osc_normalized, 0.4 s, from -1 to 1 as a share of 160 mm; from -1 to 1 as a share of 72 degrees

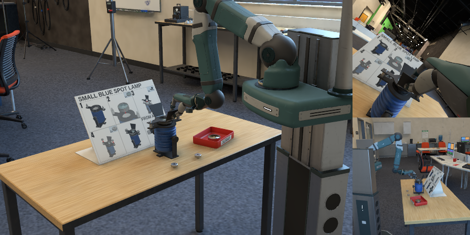R 268 -432 191, 30 -49 -82, 22 -80 56, 0, tips 15 39 124, 20 51 126, 4 54 125. Base. Camera 846 1191 745, -33 -89 -31, -94 35 -2

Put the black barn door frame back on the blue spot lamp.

[-0.001, 0.006, 0.008, 0.000, 0.000, 0.000, 0.96, -0.027, -0.124, 0.043, -0.002, 0.061, 0.022, 0.000, 0.028, 0.002, 0.000, 0.000, 0.000]
